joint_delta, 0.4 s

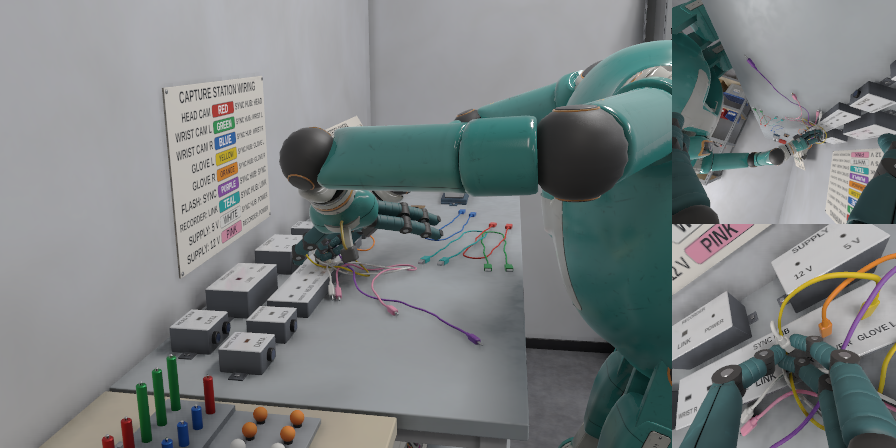R joints 71 46 -74 101 -155 68 19, 596 -122 864, 72 1 -70, -29 -90 -31, 0, tips 0 -7 144, 12 14 148, -12 -1 143. L joints 49 85 -40 92 -43 81 24, 410 299 999, -13 -74 -66, 96 6 -25, 126, tips 0 102 126, 12 -102 129, -12 -102 128. Torso joints 477. Base. Camera 208 1260 1275, 24 -94 -24, -97 -24 -3

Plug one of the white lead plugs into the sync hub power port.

R498498499497497498501500t500515492i500482492m500494497 L500499500499500500500500t500501500i500500500m500500500 B500500500
